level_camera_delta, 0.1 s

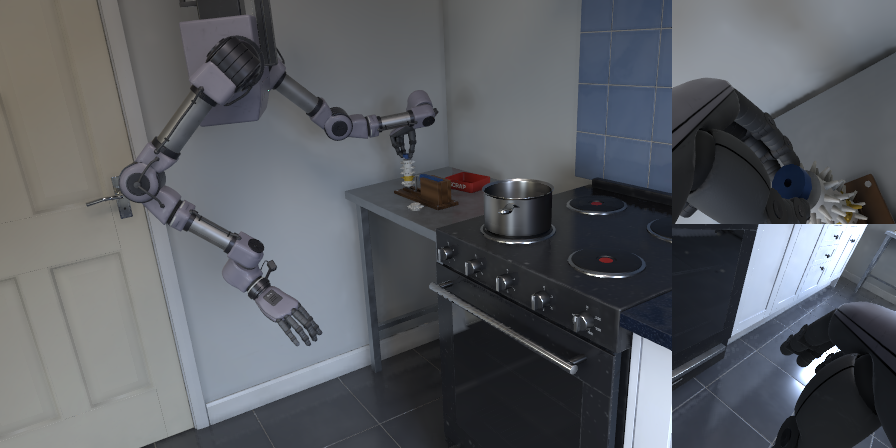R -165 719 1264, 31 95 10, 68 -15 -72, 96, tips 15 -12 123, 26 105 124, 5 106 125, -16 106 122, -40 102 103. L 217 472 2067, 1 100 0, 59 -1 -81, 21, tips 15 -26 124, 22 -62 126, 5 -61 125, -12 -43 56, -28 -40 51. Camera 1476, -3 33 94, 99 10 0

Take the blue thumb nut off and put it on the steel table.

R500500500500500500500 L499499499500453501485t503483496i499510497m500506498r500500500l500500500
